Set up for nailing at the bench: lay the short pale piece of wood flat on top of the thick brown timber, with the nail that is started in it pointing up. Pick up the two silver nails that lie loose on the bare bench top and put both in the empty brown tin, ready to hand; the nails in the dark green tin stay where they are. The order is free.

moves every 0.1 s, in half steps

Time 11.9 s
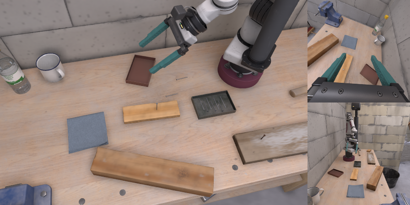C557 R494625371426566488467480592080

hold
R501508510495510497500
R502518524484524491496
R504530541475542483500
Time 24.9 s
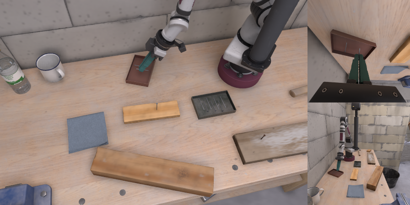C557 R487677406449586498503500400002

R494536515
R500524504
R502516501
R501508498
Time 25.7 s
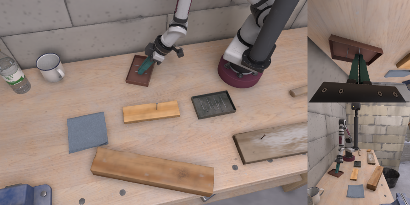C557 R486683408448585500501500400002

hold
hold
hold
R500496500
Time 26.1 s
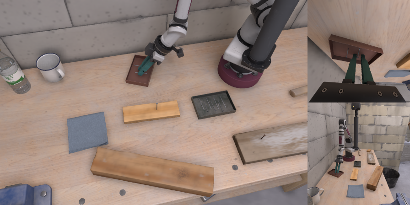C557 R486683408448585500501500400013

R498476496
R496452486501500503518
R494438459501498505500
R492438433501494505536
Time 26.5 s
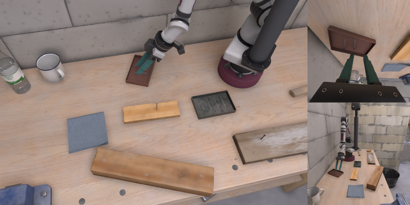C557 R485673402446584500502501400037

R498450411500492504500
R505462399498490503525
R515472393498490503500
R525480392496490502514
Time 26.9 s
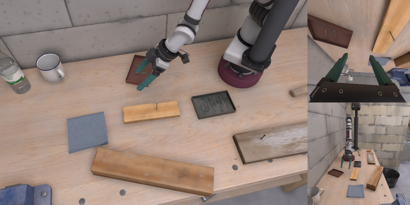C557 R487665381443582496508501400076

R534488397497490501500
R537496408497492498500
R532504428497494498500
R524510454498496499500
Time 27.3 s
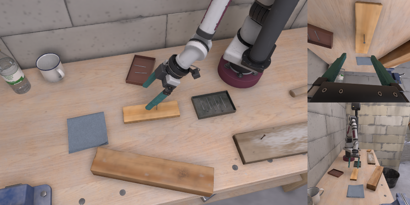C557 R494665364444582493513500401079

R513510478
R505504491
hold
hold
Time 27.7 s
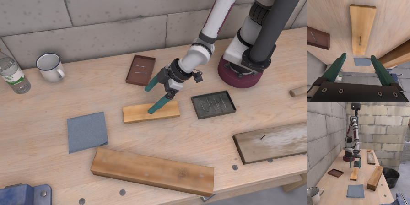C557 R495666362444583492513500401079

R502524501502498497500
R506550501
R506566501500498496500
R504568500
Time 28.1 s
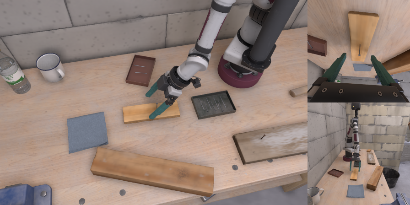C557 R496677362446584492514500401079

R503554499499500497500
R503536499
R500520500
R500512500
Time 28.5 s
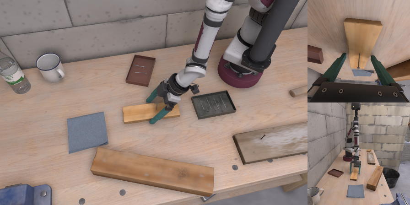C557 R496684362447584492514500401079

R500506500501500498500
R500502500
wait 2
R500500500500500500466
hold
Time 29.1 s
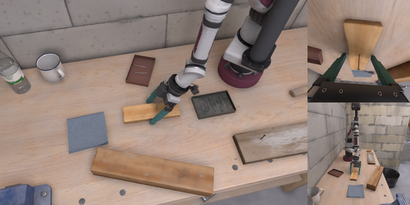C557 R496684362448585493514500401079

hold
hold
hold
hold
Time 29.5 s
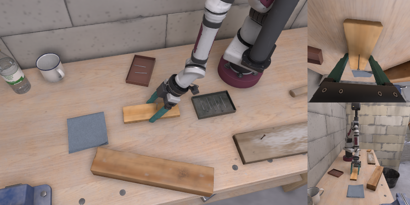C557 R496685362448585493514500401063

R500490500
R500470500
R500450500
R500438500
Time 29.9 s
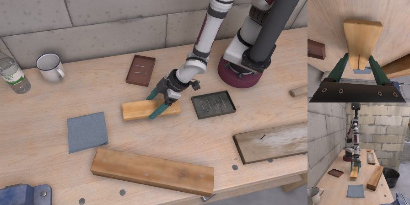C557 R496677362448585493514500401063

R500442500
R500458500
R500476500
R498490499
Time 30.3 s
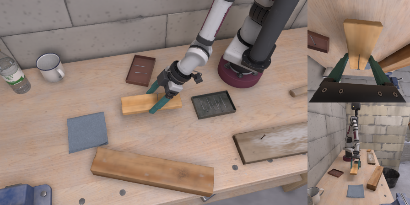C557 R496669362448585493514500401063

hold
hold
hold
R492494477500496500500
R482490451500494500500
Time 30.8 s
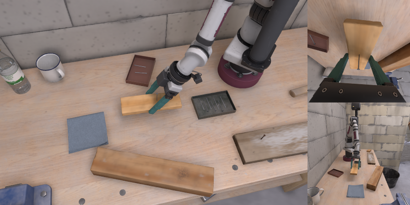C557 R495669360448585492515500401063

R472492424500492500500
R465492406497490501500
R460492394497486501500
R460494389499484502500
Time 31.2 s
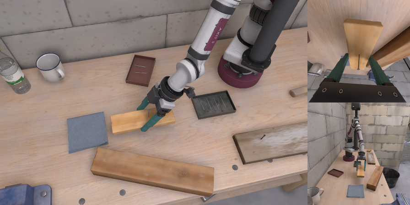C557 R488668342449585489522501402063

R460496389499484502500
R459498391497484501500
R464502403497484501500
R468506419497484501500
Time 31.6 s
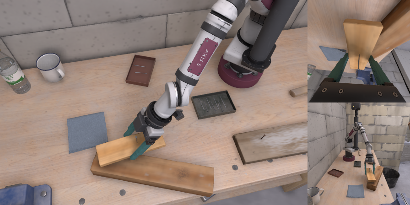C557 R480668319451585483532501405063

R477512445499488502500
R485514466499492502500
R494512483
R497510494499498502500
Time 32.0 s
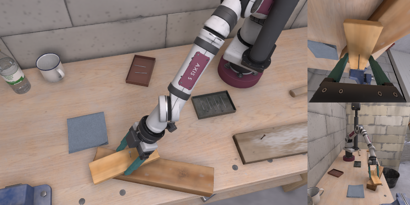C557 R477671311451585480538500408063

R498506499
R500504500
hold
hold
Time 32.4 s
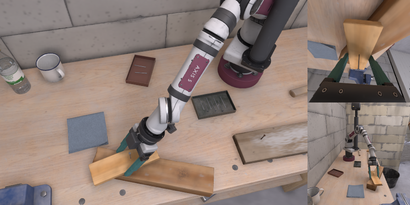C557 R477672311451585480539500408063

R500502500500500500518
hold
hold
hold
hold
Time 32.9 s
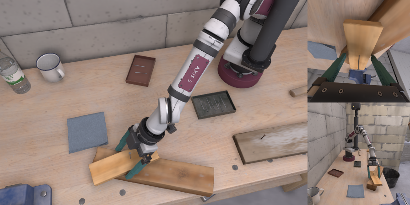C557 R477672311451585480539500408080

hold
R500486500
R500464500499500502500
R503442502496500502500
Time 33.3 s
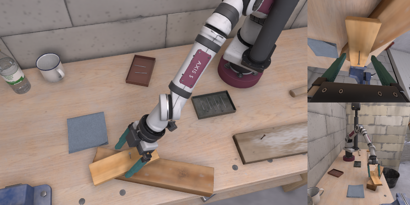C557 R477667311450584479539500408080

R510422506496498502500
R521414512496496502500
R533420519495494501500
R538438522496494500500
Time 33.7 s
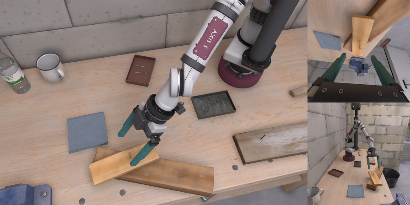C557 R482650314450582474542497409080

R535458520498494499500
R522478513498496499500
R509492508
R502500504
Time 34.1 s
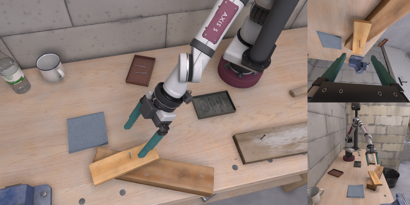C557 R486646316451582472544496410080

hold
hold
hold
hold
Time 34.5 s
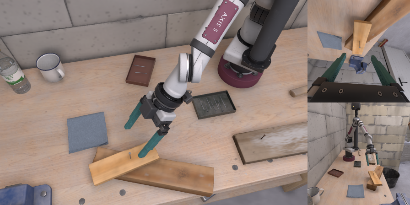C557 R486646316451582472544496410080

hold
hold
hold
hold
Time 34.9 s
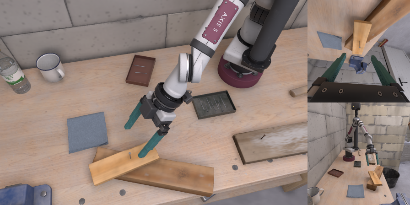C557 R486646316451582472544496410080

done
